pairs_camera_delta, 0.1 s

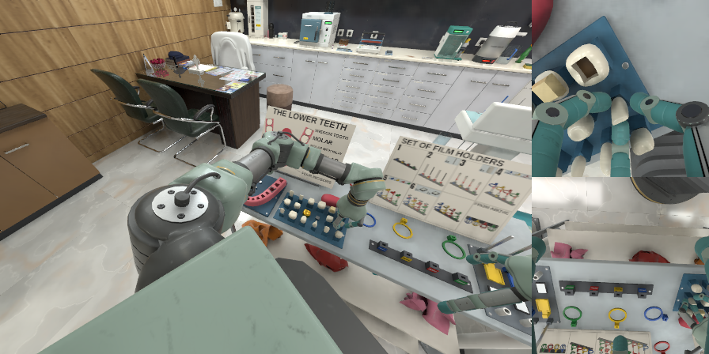R 405 227 321, 0 69 72, -58 -59 57, 142, tips 0 -82 147, 71 41 147, -71 41 147. L 290 176 676, 1 69 72, 88 34 -33, 22, tips 0 19 147, 16 -9 147, -16 -9 147. Base. Head 54 46. Camera 646, 0 -69 -72

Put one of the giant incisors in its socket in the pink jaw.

R: position x=+0 y=+0 z=+0 | L: position x=+0 y=+0 z=+0 grip=-1 thumb thumb_x=+0 thumb_y=-2 thumb_z=+0 index index_x=-2 index_y=+1 index_z=+0 middle middle_x=+2 middle_y=+1 middle_z=+0 | base forward=+0 left=+0 turn_left=+0.0
